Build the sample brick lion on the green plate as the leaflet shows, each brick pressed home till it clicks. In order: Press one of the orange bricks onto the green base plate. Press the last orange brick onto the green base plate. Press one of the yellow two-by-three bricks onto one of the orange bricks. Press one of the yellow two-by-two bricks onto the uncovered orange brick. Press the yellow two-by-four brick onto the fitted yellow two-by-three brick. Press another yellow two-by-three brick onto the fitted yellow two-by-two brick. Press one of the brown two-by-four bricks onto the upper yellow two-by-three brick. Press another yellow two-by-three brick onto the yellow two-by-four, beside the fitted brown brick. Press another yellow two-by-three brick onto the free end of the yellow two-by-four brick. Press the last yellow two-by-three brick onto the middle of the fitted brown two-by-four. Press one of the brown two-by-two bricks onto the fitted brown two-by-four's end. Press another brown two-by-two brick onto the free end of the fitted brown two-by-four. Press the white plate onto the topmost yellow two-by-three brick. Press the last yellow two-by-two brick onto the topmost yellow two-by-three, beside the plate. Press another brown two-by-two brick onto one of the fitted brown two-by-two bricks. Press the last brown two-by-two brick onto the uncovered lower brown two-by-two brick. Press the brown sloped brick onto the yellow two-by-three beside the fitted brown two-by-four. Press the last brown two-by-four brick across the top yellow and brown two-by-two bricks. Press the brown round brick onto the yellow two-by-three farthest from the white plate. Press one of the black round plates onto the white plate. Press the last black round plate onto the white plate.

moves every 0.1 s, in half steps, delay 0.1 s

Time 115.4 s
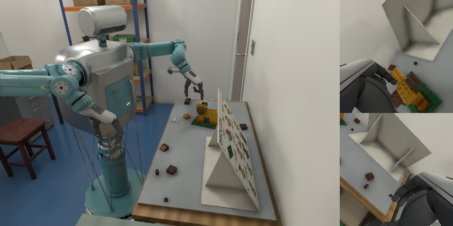C528 R445608412500600500598500481043t515518625i521576625m504576625e349554414 L529623530500600499418500558045t515494622i515412623m506456574e510574619

L467524500495550503500i501511485
L468526499496554505500t499496494i500506494
L470528498496554505500t499498500i500504499m500500499
L471530500497554507500t500500498i500500497m500501500
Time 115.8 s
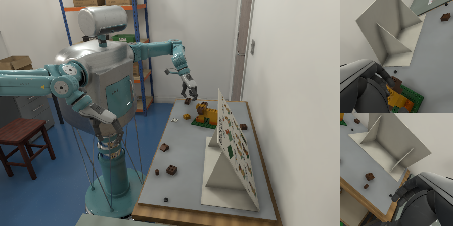C528 R445608412500600500598500481043t515518625i521576625m504576625e349554414 L522629530496600497446500584030t516484610i516422612m506456574e506576625

L469530501497554507500t499500500i500500499
L470528498497554507500t500495500i501505499m500500498
L470528498497554507500t500499498i500500498m500499500
L470530498500554507500t500499499i500500499
